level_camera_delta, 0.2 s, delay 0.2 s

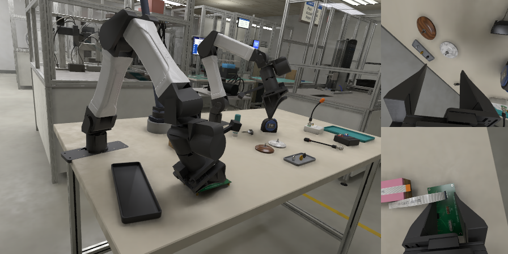R 102 301 583, 41 85 34, 58 4 -81, 42. L 352 217 991, 32 81 -49, 36 37 85, 75. Camera 330, 3 29 96, 100 -10 0

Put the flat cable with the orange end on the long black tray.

R478475485491490502499
